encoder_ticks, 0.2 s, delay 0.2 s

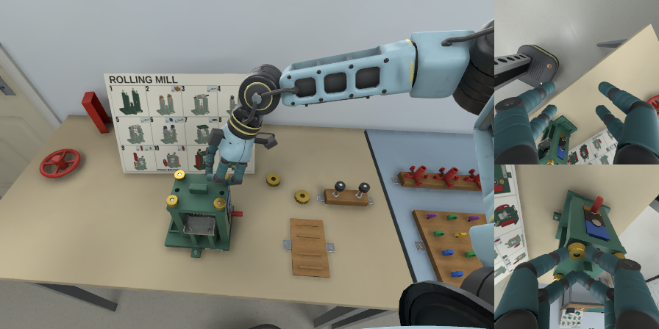R joints 107 39 -115 107 -66 51 55, 447 -44 1052, -1 43 -90, -100 -3 0, 16, tips 18 -15 129, 19 16 131, -19 5 127, -19 -4 127. L joints 120 99 -104 125 -84 105 58, 335 399 1128, -1 -1 -100, 87 50 -1, 56, tips 19 36 131, 19 -36 131, -19 -36 131, -19 36 131. Torso joints 793. Base. Camera 127 -19 1486, 60 -17 -78, -28 -96 0
3269,2493,736,3265,1300,2627,2668,16,18,-15,129,19,16,131,-19,5,127,-19,-4,127,3416,3172,861,3475,1091,3246,2705,56,19,36,131,19,-36,131,-19,-36,131,-19,36,131,793,0,0,2048

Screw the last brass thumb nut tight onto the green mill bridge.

3410,2415,618,3427,890,2577,3759,1,18,14,112,19,-29,95,-19,-29,98,-19,29,98,3416,3170,861,3474,1092,3246,2706,56,19,36,131,19,-36,131,-19,-36,131,-19,37,131,792,0,0,2048
